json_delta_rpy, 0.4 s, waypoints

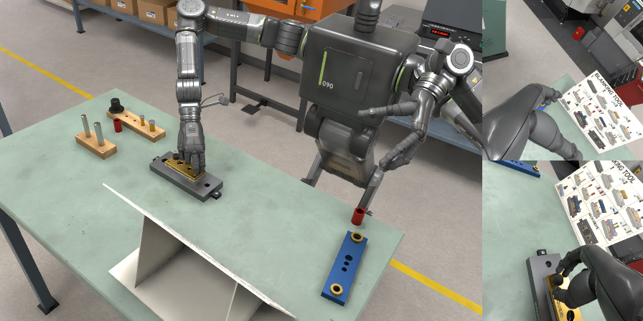R 444 -243 71, 0 0 -100, 69 72 0, 23, tips 14 28 124, 24 65 125, 7 66 125, -10 42 60, -22 41 53. L 405 215 370, 57 -68 -47, -55 -73 40, 96, tips 15 12 123, 21 -106 124, 4 -106 125, -13 -107 122, -28 -104 102. Base. Camera 1087 369 816, -63 -45 -63, -61 79 5

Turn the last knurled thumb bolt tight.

{"right": {"position": {"x": -0.3, "y": 0.3, "z": -0.8}, "rotation": {"roll": 0.0, "pitch": -0.4, "yaw": 30.2}, "thumb": {"thumb_x": 0.2, "thumb_y": -0.1, "thumb_z": 0.3}, "index": {"index_x": 0.0, "index_y": 0.1, "index_z": 0.0}, "middle": {"middle_x": 0.0, "middle_y": 0.1, "middle_z": 0.0}, "ring": {"ring_x": 0.0, "ring_y": 0.0, "ring_z": 3.6}, "little": {"little_x": 0.7, "little_y": -1.4, "little_z": 4.2}}, "left": {"position": {"x": 0.2, "y": 0.2, "z": -0.2}}, "base": {"forward": 0.4, "left": 0.3, "turn_left": 0.0}}
